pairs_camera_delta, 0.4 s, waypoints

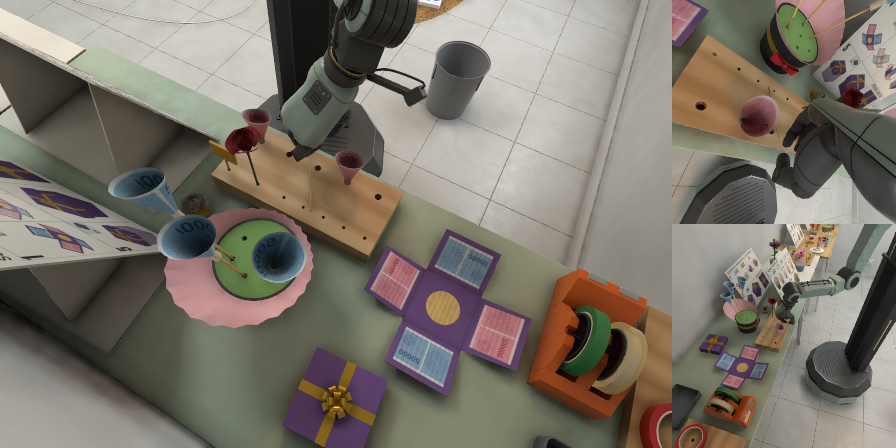R -24 -153 681, 3 4 100, -78 63 -1, 3, tips 22 40 129, 24 73 130, 8 52 89, -13 48 80. Camera 1369, 4 -46 -89

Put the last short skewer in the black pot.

position x=-13 y=+6 z=-1 rotation rx=-13.8 ry=+0.3 rz=+21.0 grip=-1 thumb thumb_x=+0 thumb_y=+0 thumb_z=+0 index index_x=+0 index_y=+0 index_z=+0 middle middle_x=+0 middle_y=+0 middle_z=+0 ring ring_x=+0 ring_y=+0 ring_z=+0
